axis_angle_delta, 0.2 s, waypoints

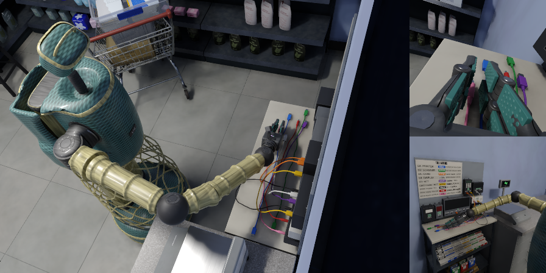R 815 277 46, 5 95 -32, 100 -5 0, 16. Base. Camera 1036 -681 1503, -31 46 -83, 92 35 -15

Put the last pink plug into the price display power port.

position: -0.1 -0.1 -1.1; rotation: 0.56 -0.72 -0.41 0.2
base: 0.0 0.0 0.0
